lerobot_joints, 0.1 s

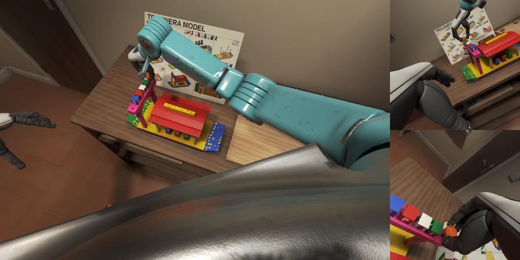R joints 51 0 -45 68 23 -68 3, 580 8 214, 9 -12 -99, 79 61 0, 19, tips 16 27 125, 21 61 126, 4 61 125. L joints 2 53 8 113 83 -77 -12, 375 326 263, -16 -25 -96, -84 54 0, 96, tips 15 12 123, 21 -106 124, 4 -106 125. Torso joints 464. Base. Head -17 63. Camera 87 -19 680, 43 -13 -89, -30 -96 0
{"right_j1.pos": 51.3, "right_j2.pos": -0.4, "right_j3.pos": -44.7, "right_j4.pos": 67.6, "right_j5.pos": 22.6, "right_j6.pos": -68.2, "right_j7.pos": 2.8, "right_grip.pos": 20, "right_thumb_x.pos": 15.6, "right_thumb_y.pos": 27.2, "right_thumb_z.pos": 124.6, "right_index_x.pos": 21.2, "right_index_y.pos": 60.8, "right_index_z.pos": 126.5, "right_middle_x.pos": 4.5, "right_middle_y.pos": 61.3, "right_middle_z.pos": 125.2, "left_j1.pos": 1.6, "left_j2.pos": 53.4, "left_j3.pos": 8.4, "left_j4.pos": 112.6, "left_j5.pos": 82.8, "left_j6.pos": -77.4, "left_j7.pos": -11.5, "left_grip.pos": 100, "left_thumb_x.pos": 15.2, "left_thumb_y.pos": 12.0, "left_thumb_z.pos": 123.1, "left_index_x.pos": 21.2, "left_index_y.pos": -105.7, "left_index_z.pos": 124.2, "left_middle_x.pos": 4.1, "left_middle_y.pos": -106.2, "left_middle_z.pos": 125.3, "t1.pos": 463.5, "forward.pos": 0.0, "left.pos": 0.0, "turn_left.pos": 0.0, "pan.pos": -17.2, "tilt.pos": 63.0}

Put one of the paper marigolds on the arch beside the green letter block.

{"right_j1.pos": 51.2, "right_j2.pos": -0.4, "right_j3.pos": -44.7, "right_j4.pos": 67.4, "right_j5.pos": 22.6, "right_j6.pos": -68.1, "right_j7.pos": 2.7, "right_grip.pos": 5, "right_thumb_x.pos": 16.6, "right_thumb_y.pos": 27.2, "right_thumb_z.pos": 124.6, "right_index_x.pos": 21.2, "right_index_y.pos": 59.7, "right_index_z.pos": 126.5, "right_middle_x.pos": 4.5, "right_middle_y.pos": 60.3, "right_middle_z.pos": 125.2, "left_j1.pos": 1.6, "left_j2.pos": 53.4, "left_j3.pos": 8.3, "left_j4.pos": 112.5, "left_j5.pos": 82.8, "left_j6.pos": -77.4, "left_j7.pos": -11.5, "left_grip.pos": 100, "left_thumb_x.pos": 15.2, "left_thumb_y.pos": 12.0, "left_thumb_z.pos": 123.1, "left_index_x.pos": 21.2, "left_index_y.pos": -105.7, "left_index_z.pos": 124.2, "left_middle_x.pos": 4.1, "left_middle_y.pos": -106.2, "left_middle_z.pos": 125.3, "t1.pos": 463.5, "forward.pos": 0.0, "left.pos": 0.0, "turn_left.pos": 0.0, "pan.pos": -17.1, "tilt.pos": 62.8}
